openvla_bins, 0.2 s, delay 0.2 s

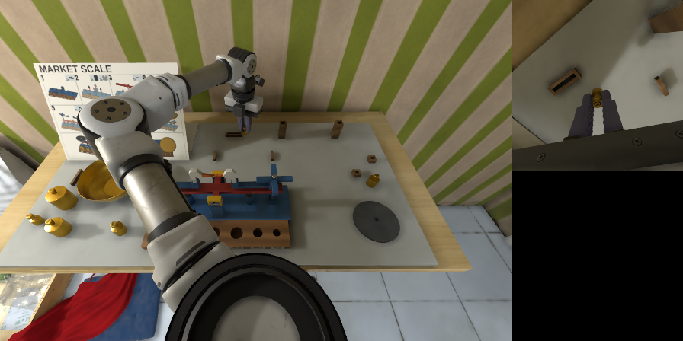R -37 -148 751, 0 61 79, 93 30 -24, 13. Base. Head 0 52. Camera 585, 0 -61 -79

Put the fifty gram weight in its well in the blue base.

128 128 128 128 128 128 0 97 147 128 128 128
